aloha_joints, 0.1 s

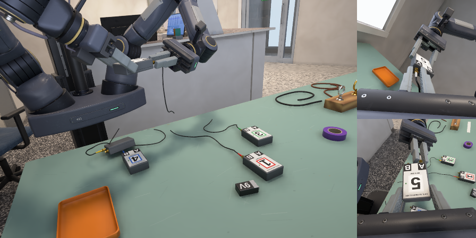R joints -6 38 7 79 26 70 81, 505 2 278, -15 73 -66, 98 21 0, 54. L joints 32 38 23 103 66 66 71, 501 94 273, 21 -98 0, -86 -19 48, 14. Torso joints 502. Camera 1022 -207 362, -76 52 -40, 59 80 -9
[0.552, 0.665, 0.397, 1.794, 1.159, 1.148, 1.233, 0.13, -0.108, 0.655, 0.125, 1.374, 0.458, 1.213, 1.418, 0.49, 0.502]

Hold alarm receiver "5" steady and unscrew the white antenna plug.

[0.595, 0.673, 0.456, 1.796, 1.128, 1.117, 0.713, 0.13, -0.107, 0.655, 0.126, 1.374, 0.459, 1.214, 1.417, 0.41, 0.502]
